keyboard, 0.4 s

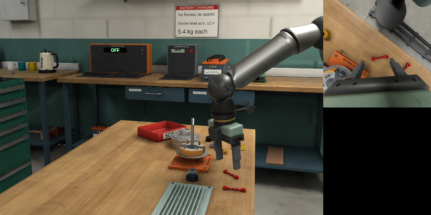R 197 359 949, 13 99 6, 43 0 -90, 74. Camera 406, 0 21 98, 100 0 0

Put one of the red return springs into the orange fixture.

> d4 f14 s6 q3
